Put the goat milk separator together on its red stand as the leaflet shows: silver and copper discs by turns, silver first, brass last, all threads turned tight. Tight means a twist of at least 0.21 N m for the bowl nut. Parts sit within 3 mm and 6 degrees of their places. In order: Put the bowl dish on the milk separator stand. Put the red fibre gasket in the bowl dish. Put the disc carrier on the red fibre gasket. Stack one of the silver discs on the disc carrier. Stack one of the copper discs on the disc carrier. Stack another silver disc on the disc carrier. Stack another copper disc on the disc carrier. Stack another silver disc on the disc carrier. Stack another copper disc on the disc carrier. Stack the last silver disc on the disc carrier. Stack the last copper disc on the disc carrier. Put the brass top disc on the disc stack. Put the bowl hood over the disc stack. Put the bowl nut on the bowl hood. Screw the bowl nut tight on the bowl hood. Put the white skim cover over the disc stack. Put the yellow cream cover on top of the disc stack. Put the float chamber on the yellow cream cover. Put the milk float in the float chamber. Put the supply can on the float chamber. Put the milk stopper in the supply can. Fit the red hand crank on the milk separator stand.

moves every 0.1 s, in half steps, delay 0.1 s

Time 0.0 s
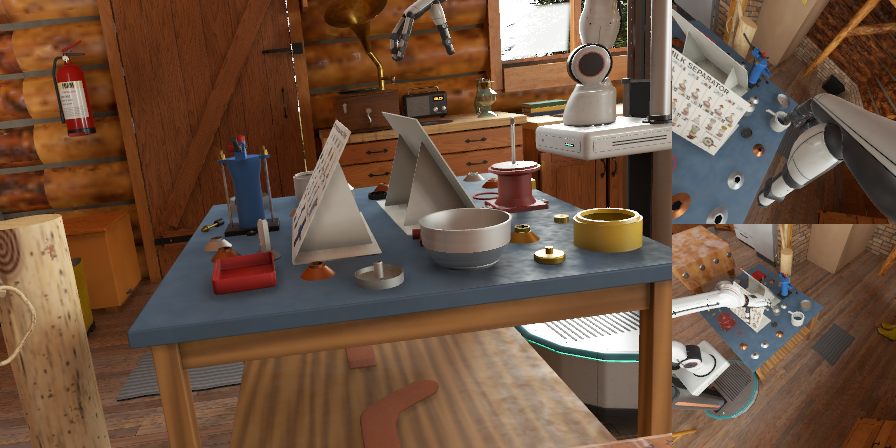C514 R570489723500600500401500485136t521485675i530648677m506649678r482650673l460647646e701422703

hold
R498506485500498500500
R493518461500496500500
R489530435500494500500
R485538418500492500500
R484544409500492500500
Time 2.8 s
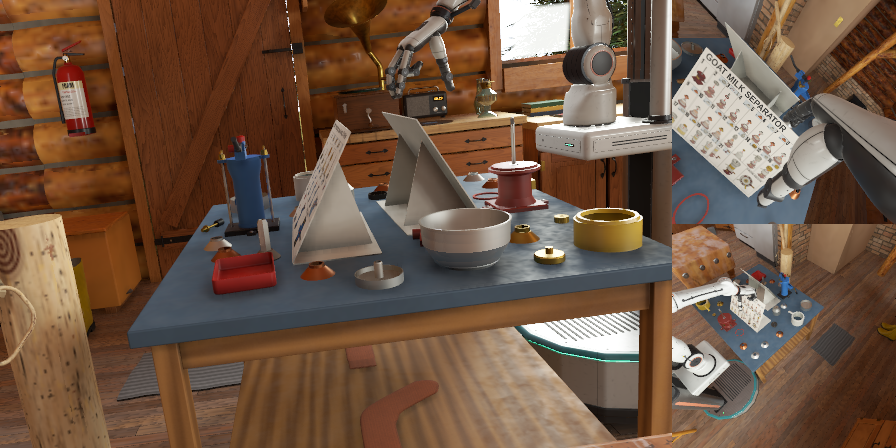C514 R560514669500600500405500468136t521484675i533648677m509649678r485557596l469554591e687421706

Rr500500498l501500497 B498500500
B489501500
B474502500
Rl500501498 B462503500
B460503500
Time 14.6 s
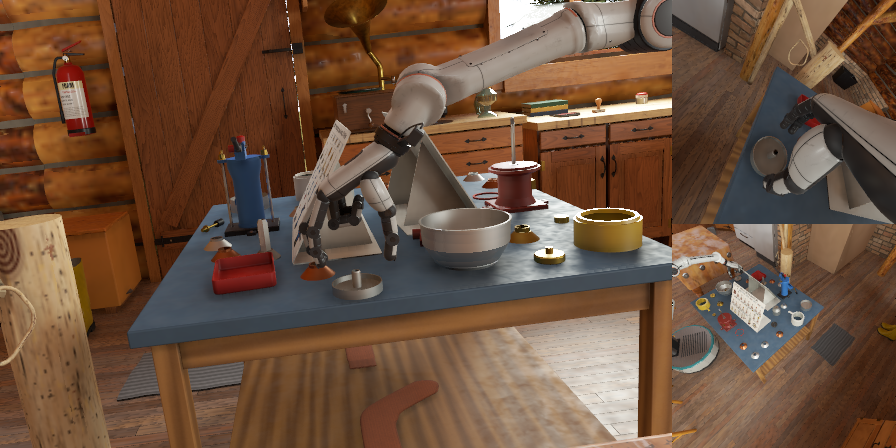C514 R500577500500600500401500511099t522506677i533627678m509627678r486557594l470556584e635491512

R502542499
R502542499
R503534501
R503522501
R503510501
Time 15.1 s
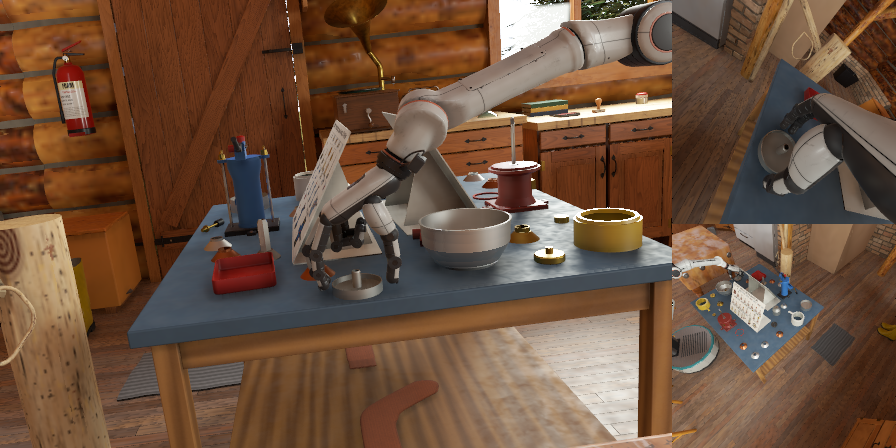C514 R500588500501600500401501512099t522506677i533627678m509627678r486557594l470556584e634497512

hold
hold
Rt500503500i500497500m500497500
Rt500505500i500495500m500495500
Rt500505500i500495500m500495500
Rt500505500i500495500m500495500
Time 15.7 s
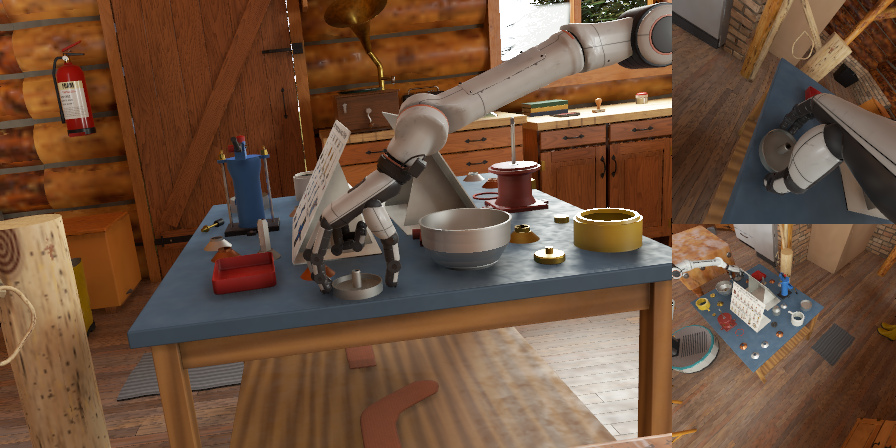C514 R500589500500600500401500512092t522510677i533623678m509623678r486557594l470556584e633498512

Rt500504500i500495500m500495500
Rt500504500i500495500m500501500
Rt499500500i500499500m501500500
Rt500505500i500498500m500497499r500500499
Rt500510500i500496500m500494499r500500496l500500496
Rt501513499i500494500m500493499l501500496
Rr500500496l501501496
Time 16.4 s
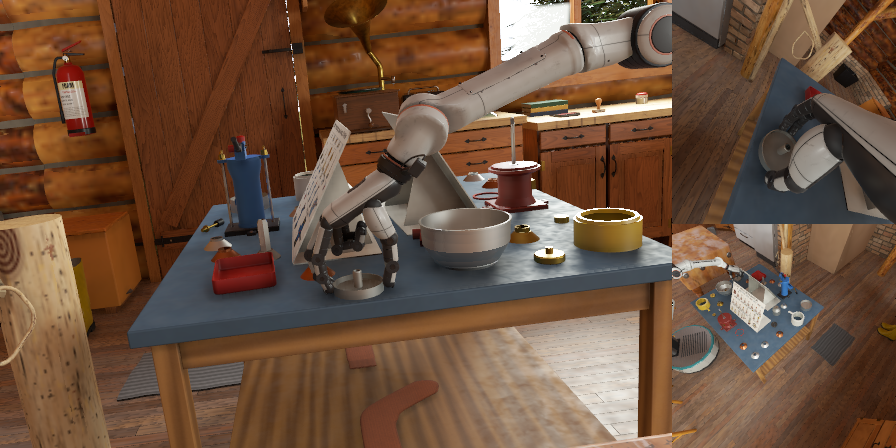C514 R500589500500600500401500512084t522514677i534618678m509620678r486557591l470556582e633498512

R503496501t500513500i499493500m500493500r500500496l501501496
Rr500500496
Rm500493499r500501496l500501497
Rr500501496l500501497
R503494501
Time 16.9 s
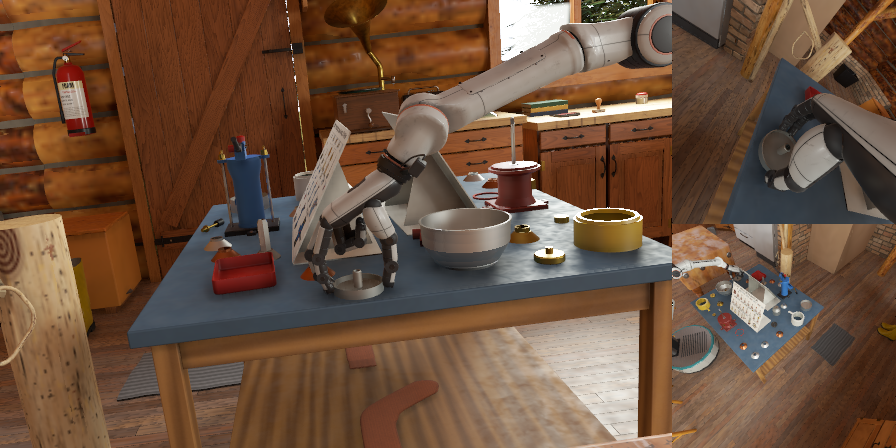C514 R500589500500600500401500512083t522514677i534618678m509619678r486557585l470558576e633498512

R503480501t501513499r500501496l500501497
R505460502
R509434512
R514416525500502500500r499502499l500501499
R516404537500504500500
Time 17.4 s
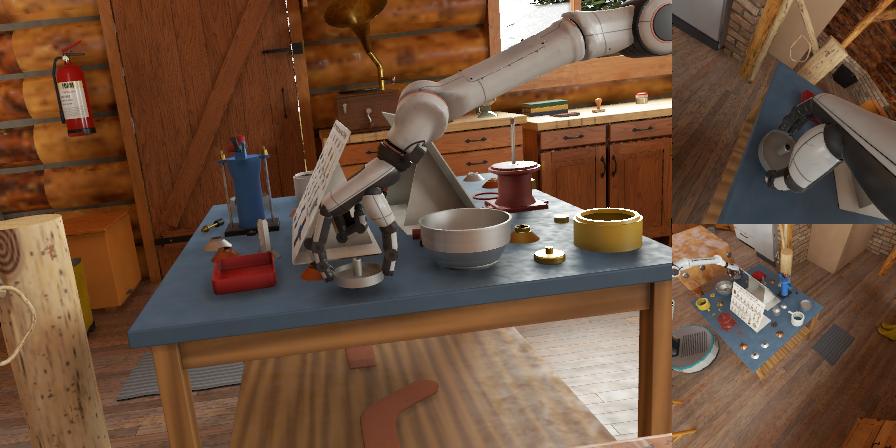C514 R501579501500600500401500512083t522514677i534617678m509619678r486558581l469559573e635487513

R521400545500504500500
R523402549499504498500r500502499
R523402549501504497500
R522402552501506497500
R523402551499506498500
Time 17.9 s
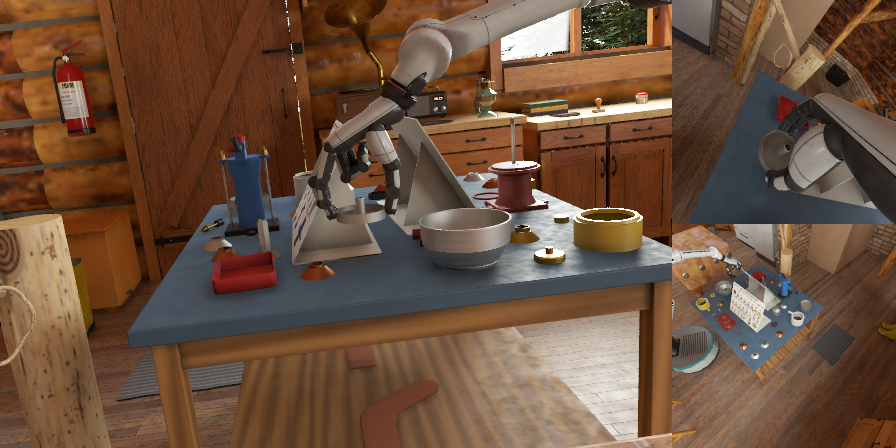C514 R506553513499600500401499516083t522514677i534617678m509619678r486561579l469560572e643468518

R523402549499504498500
R521402550501504497500
R521400550501504497500
R522404547501504497500
R520416542499504498500
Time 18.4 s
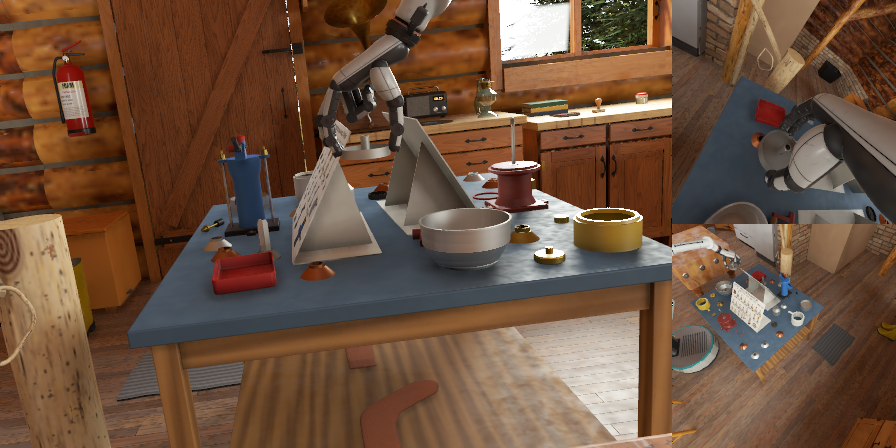C514 R510530525500600499402500520083t522514677i534617678m509619678r486561579l469560572e648459522

R517434534500504500500
R510464520
R505486507
hold
hold
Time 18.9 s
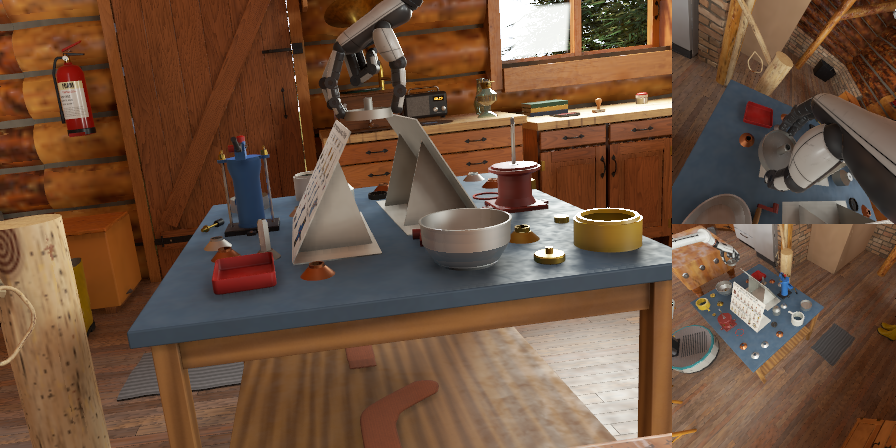C514 R513516532500600499403500523083t522514677i534617678m509619678r486561579l469560572e650456525

hold
hold
hold
R504494500
hold
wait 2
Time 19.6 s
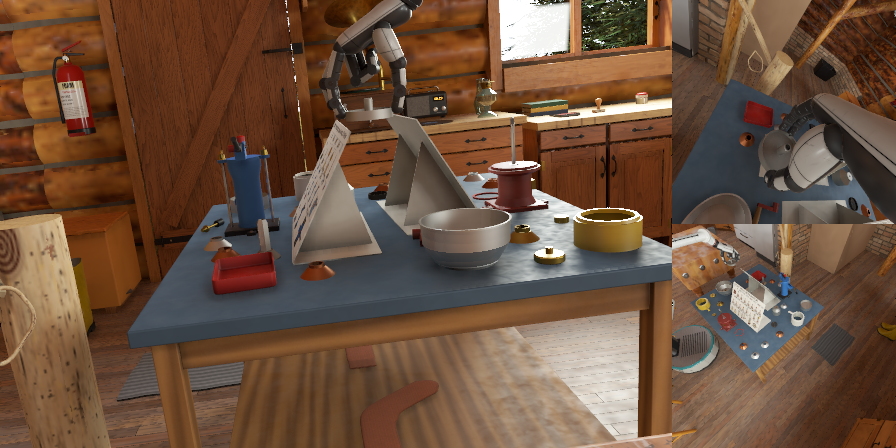C514 R513516532500600500403500523083t522514677i534617678m509619678r486561579l469560572e651456525

B500499500
B500493504
B499482510
R503496503500500500500 B498470517
B498458524
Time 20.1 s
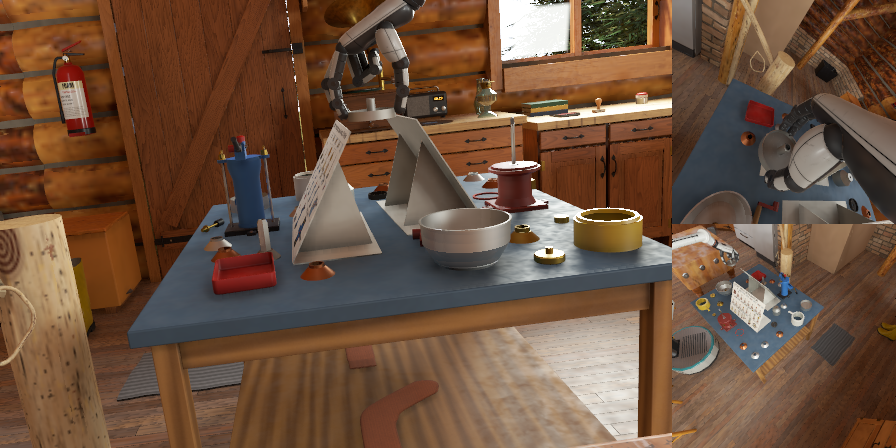C514 R516516532500600500402500520083t522514677i534617678m509619678r486561579l469560572e654456528

B498449529
B498442533
B498439535
B498438536
B498438536
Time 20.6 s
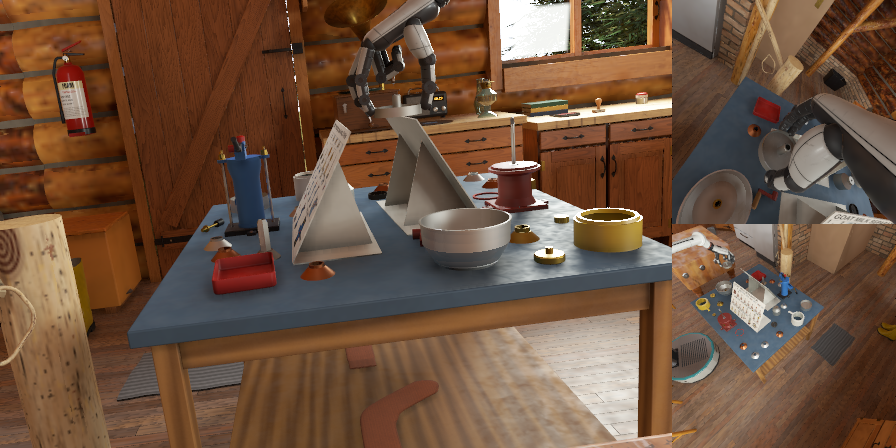C514 R530516533500600500400500507083t522514677i534617678m509619678r486561579l469560572e666456546

B497442534
B498448530
B498457525
B498469518
B499481511
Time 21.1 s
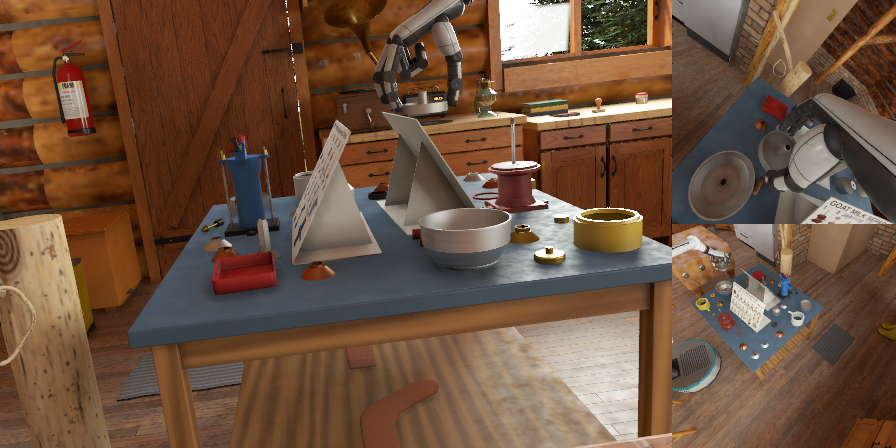C514 R541516535500600500400500497083t522514677i534617678m509619678r486561579l469560572e675456562

R504496500 B500493505
B500499501
B500499500
B500498501
B500496502
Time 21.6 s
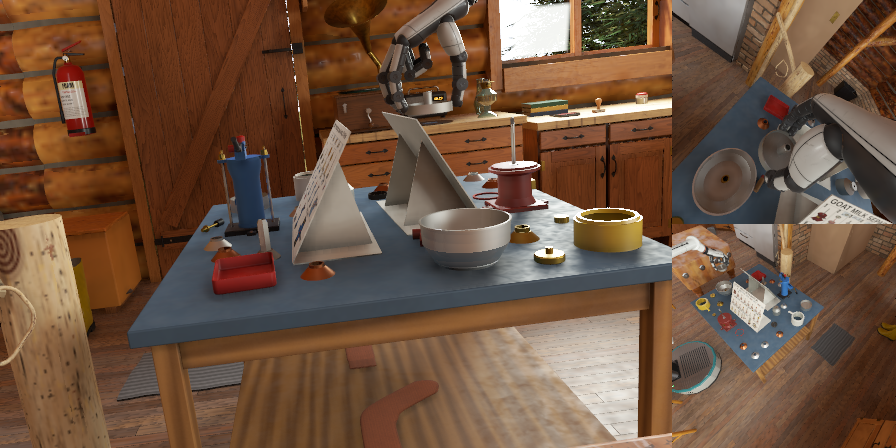C514 R542516534500600500400500496083t522514677i534617678m509619678r486561579l469560572e676456563

B499496502
Rt499513499 B499495503
B500494503
R502496502 B500493504
B500493504
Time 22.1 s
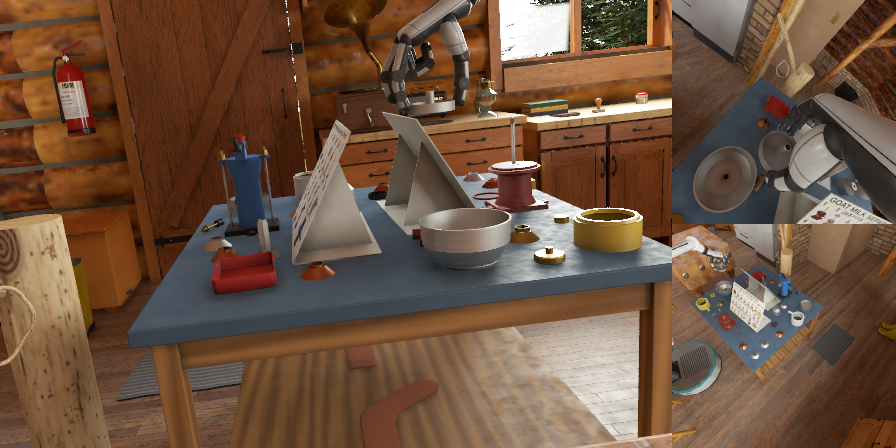C514 R543516535500600500400500495083t521514677i534617678m509619678r486561579l469560572e677456565

B499492505
B499491505
B499491505
Rt501514499 B500491505
B500490506
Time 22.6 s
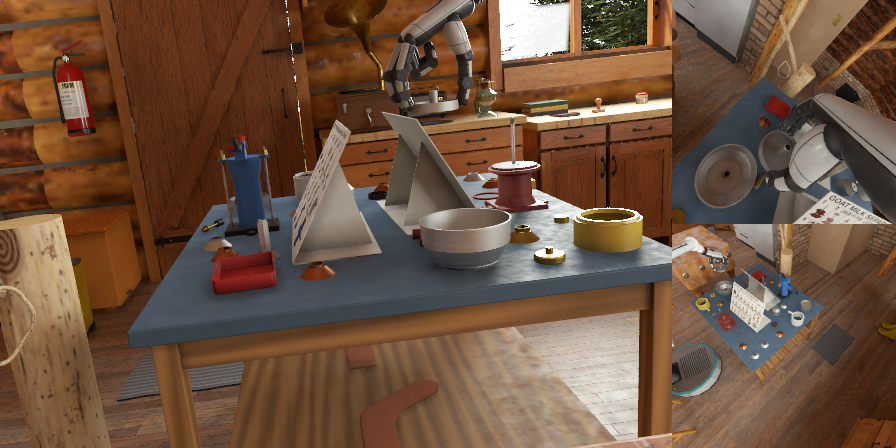C514 R545516535500600500400500493083t521514677i534617678m509619678r486561579l469560572e678456569

B499490506
B499490506
B499489506
B500489506
B500489506
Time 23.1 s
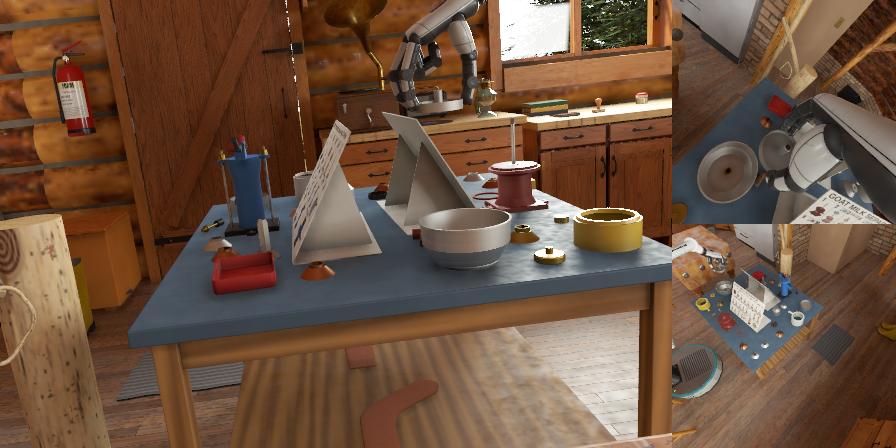C514 R547516536500600500400500491083t521514677i534617678m509619678r486561579l469560572e680456572

B499490506
B499490506
Rt502513499 B499490506
B499490506
B500490506
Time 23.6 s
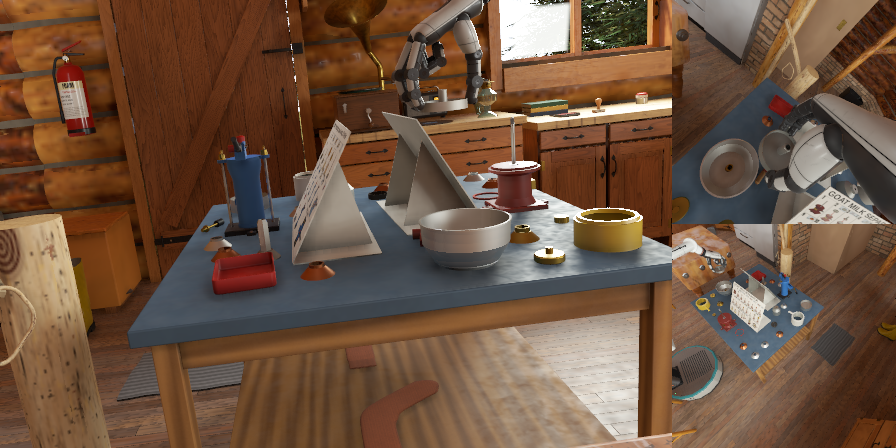C514 R549516536500600500401500488083t522514676i534617678m509619678r486561579l469560572e681456575

B500491505
B499492504
B499493504
B500493504
B500494504
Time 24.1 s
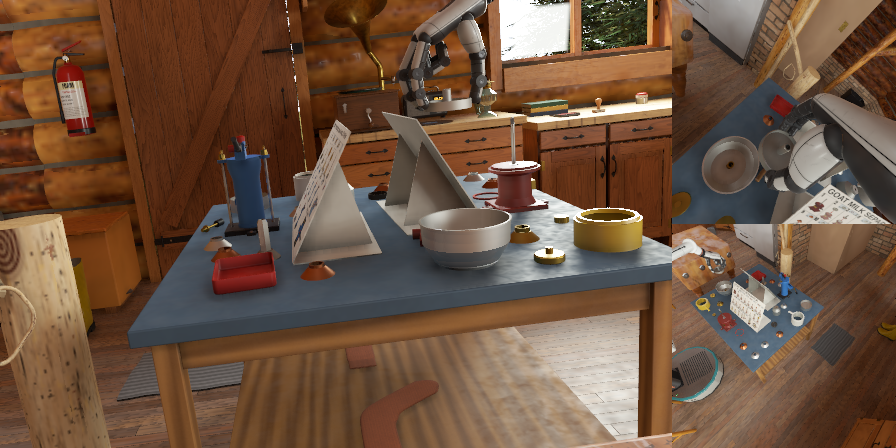C514 R551516537500600500401500487083t522514676i534617678m509619678r486561579l469560572e682456578

B500495503
B499495503
B499496502
B500497502
hold
